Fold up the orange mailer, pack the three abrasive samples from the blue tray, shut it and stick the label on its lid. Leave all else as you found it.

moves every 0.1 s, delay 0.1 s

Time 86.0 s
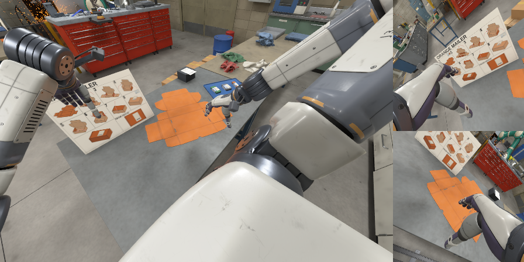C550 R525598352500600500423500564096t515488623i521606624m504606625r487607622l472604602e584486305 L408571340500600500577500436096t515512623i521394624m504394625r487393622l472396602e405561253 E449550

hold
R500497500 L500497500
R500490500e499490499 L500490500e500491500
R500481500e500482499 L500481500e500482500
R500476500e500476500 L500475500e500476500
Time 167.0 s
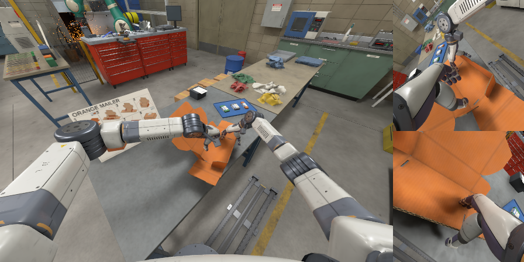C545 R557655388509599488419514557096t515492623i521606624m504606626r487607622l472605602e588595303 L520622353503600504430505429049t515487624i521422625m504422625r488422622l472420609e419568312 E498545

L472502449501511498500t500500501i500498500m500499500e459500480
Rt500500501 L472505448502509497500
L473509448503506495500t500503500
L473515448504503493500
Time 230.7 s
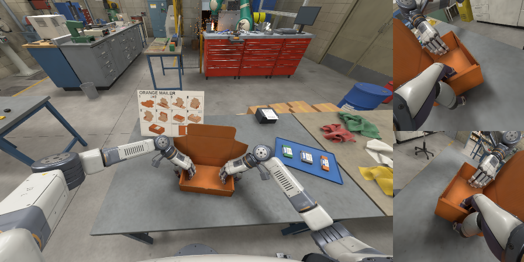C545 R543655321493598480401496512020t516536621i521570625m504571624r487572621l472569610e602620257 L486657328502598478401505514038t515480624i521427625m504426625r488426622l473424610e403586297 E498545

R503500500499500507500t503525489i499478494m500490498r500497500 Lm500500502
R502499501499500507500t503526488i500478493m500490498r500497500l500498500
R500499501499500506500t502519492i500483495m500494499r500498500l500499500 Lm500499502
R499498502t501514494i500487496r500498500
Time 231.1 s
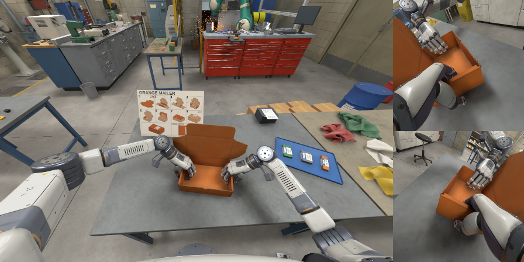C545 R544656320485596478402487512004t516543620i521561624m505562623r488568621l472566609e602620256 L486657328502598478401505514037t515480624i521427625m504428625r487427621l473424610e402585297 E498545

Rt502518492i499485495m500497499r500498500l500498500 Lm500497502
Rt502523489i499484494m500496498r500498500
Rt502524487i499483493m500495498r500497500 Lm500497502r500499500
Rt502526486i499481492m500493497l500498500 Lm500496502
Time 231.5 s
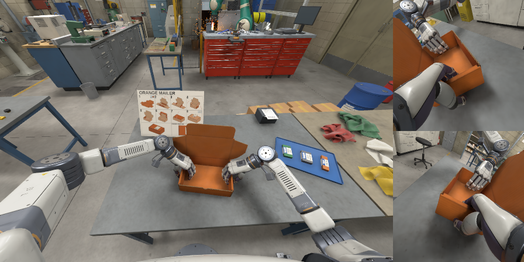C545 R544655320483596478402485512004t516542621i521560625m504561623r488564621l472565609e602620256 L486657328502598478401505514037t515480624i521427625m504428625r487426621l473424610e402585297 E498545

Rm500493498r500497500 Lr501499501
Rt502526487r500497500
Ri499481492 Lm500496502
Rr500497499l500499500
Lm500495502r500499500
Rt502523488i501482493m500495497r500498500 L498507498m499495502
R499500502496500502500t501517493i501486495m500496498r500499500
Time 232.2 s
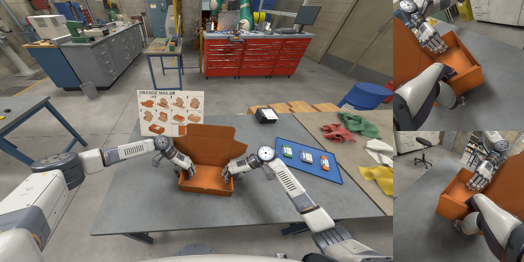C545 R544655320483596477402485511003t516542621i519560625m504560624r488560620l472563609e602620256 L486657328502598478401505514037t515480624i521427625m505428625r488426622l473424610e402585297 E498545

R498501502493500503500t500512495i501489496m500498499r500500501
R498504502492500503500t500509497i500490497
R498506501494500502500t500508497i500492497m500500499 Lm500495502
R499510500496500501500t499507498i500494498m500501500r500499500
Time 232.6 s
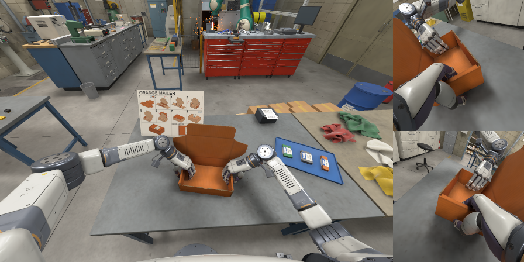C545 R543655321480594471402483512005t516540622i521559625m504560624r488560621l473563609e601620258 L486657328501598478401505514038t515480624i521427625m504427625r488426622l473424610e402585297 E498545

R499514500t499506498i499495498 Lm500494502
R499517500t499505499m500500501 Lr500501500
R500519499t500507498r500499500
R500519499t500507498
